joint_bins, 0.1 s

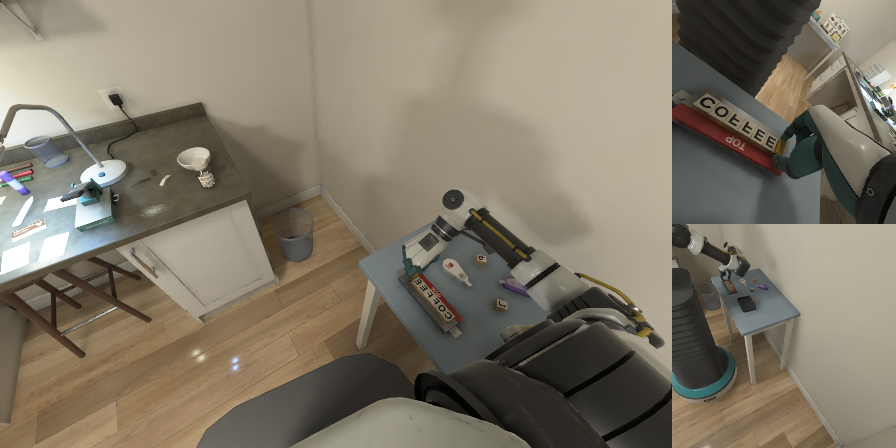R joints -3 54 98 95 -93 -91, 307 -373 878, -2 8 -100, -15 99 8, 11, tips 15 29 124, 15 64 125, 6 45 63, -10 43 56, -22 42 51. Torso joints 421. Base. Head -23 50. Camera 64 -35 1519, 59 -25 -77, -39 -92 0

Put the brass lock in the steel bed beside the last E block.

127 127 132 122 129 131 0 128 128 128 128 128 128 128 128 128 128 128 128 128 128 128 128 128 128 128 128 128
